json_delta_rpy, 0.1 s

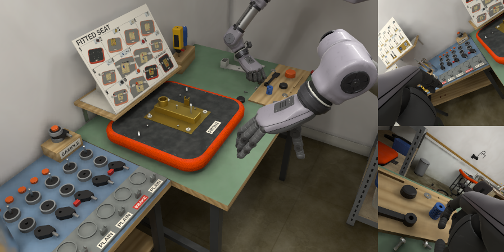R -42 -382 29, -7 16 -98, -15 97 17, 7, tips 15 31 108, 22 62 109, 5 44 75, -11 40 66, -27 38 59. L 475 324 399, 6 6 -100, -74 67 0, 96, tips 15 12 123, 26 -105 124, 5 -106 125, -16 -106 122, -40 -102 103. Base. Camera 863 733 893, -35 -70 -62, -89 46 -3

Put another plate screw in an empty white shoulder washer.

{"right": {"position": {"x": -1.5, "y": -0.8, "z": -4.0}, "rotation": {"roll": 0.1, "pitch": 0.1, "yaw": -2.4}, "grip": 0.08}}
